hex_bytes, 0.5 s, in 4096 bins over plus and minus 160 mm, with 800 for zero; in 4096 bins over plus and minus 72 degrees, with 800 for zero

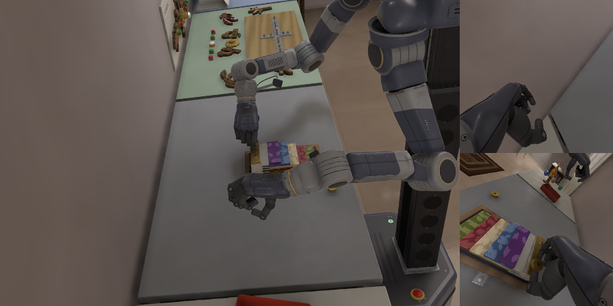R -41 884 1209, 0 100 0, -8 0 -100, 16, tips 17 25 106, 17 69 108, 6 44 74, -10 40 66, -22 40 59. L -73 752 775, -54 84 -9, 82 49 -30, 18, tips 17 -24 107, 17 -70 108, 6 -44 74, -10 -40 66, -21 -39 60. Base. Camera 944, -8 60 80, 99 14 0

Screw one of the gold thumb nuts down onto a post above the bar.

7F87FD7FB8057FA2DDD44800800800800800800800800800800800800800800800800800800800800800CEA800800800800800800800800800800800800800800800800800800
